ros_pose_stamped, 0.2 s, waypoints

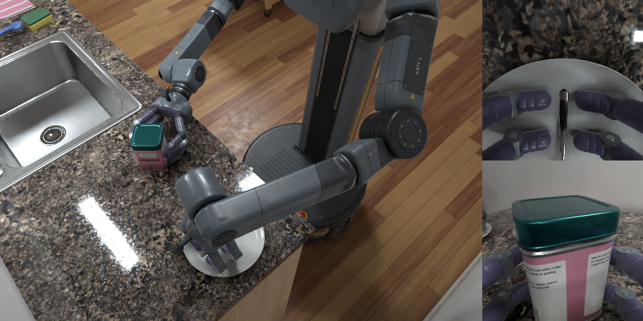R 657 -43 42, 86 46 -22, 47 -88 0, 70, tips 22 -47 176, 22 42 175, -22 45 175, -22 -45 176. L 708 271 2, 0 0 -100, 0 -100 0, 22, tips 22 20 156, 22 -20 156, -22 -21 156, -22 20 156. Camera 889 611 902, -37 -45 -82, -75 66 -2
right_pose: {position: {x: 0.6567, y: -0.0435, z: 0.0419}, orientation: {x: -0.757, y: -0.189, z: -0.606, w: 0.154}}
right_gripper: {position: 0.0704}
right_thumb: {thumb_x: 0.0222, thumb_y: -0.0472, thumb_z: 0.1758}
right_index: {index_x: 0.0221, index_y: 0.0425, index_z: 0.1754}
right_middle: {middle_x: -0.0221, middle_y: 0.0454, middle_z: 0.1755}
right_ring: {ring_x: -0.0221, ring_y: -0.0450, ring_z: 0.1756}
left_pose: {position: {x: 0.7083, y: 0.2710, z: 0.0023}, orientation: {x: 1.000, y: 0.002, z: 0.001, w: 0.001}}
left_gripper: {position: 0.0216}
left_thumb: {thumb_x: 0.0221, thumb_y: 0.0203, thumb_z: 0.1557}
left_index: {index_x: 0.0221, index_y: -0.0204, index_z: 0.1558}
left_middle: {middle_x: -0.0221, middle_y: -0.0206, middle_z: 0.1557}
left_ring: {ring_x: -0.0221, ring_y: 0.0205, ring_z: 0.1557}

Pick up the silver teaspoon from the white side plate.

right_pose: {position: {x: 0.6564, y: -0.0431, z: 0.0413}, orientation: {x: -0.756, y: -0.189, z: -0.608, w: 0.154}}
right_gripper: {position: 0.0557}
right_thumb: {thumb_x: 0.0222, thumb_y: -0.0160, thumb_z: 0.1678}
right_index: {index_x: 0.0221, index_y: -0.0038, index_z: 0.1590}
right_middle: {middle_x: -0.0221, middle_y: -0.0008, middle_z: 0.1610}
right_ring: {ring_x: -0.0221, ring_y: 0.0021, ring_z: 0.1606}
left_pose: {position: {x: 0.7082, y: 0.2707, z: 0.0027}, orientation: {x: 1.000, y: 0.002, z: 0.004, w: -0.001}}
left_gripper: {position: 0.0064}
left_thumb: {thumb_x: 0.0221, thumb_y: 0.0130, thumb_z: 0.1557}
left_index: {index_x: 0.0221, index_y: -0.0117, index_z: 0.1558}
left_middle: {middle_x: -0.0221, middle_y: -0.0119, middle_z: 0.1557}
left_ring: {ring_x: -0.0221, ring_y: 0.0118, ring_z: 0.1557}
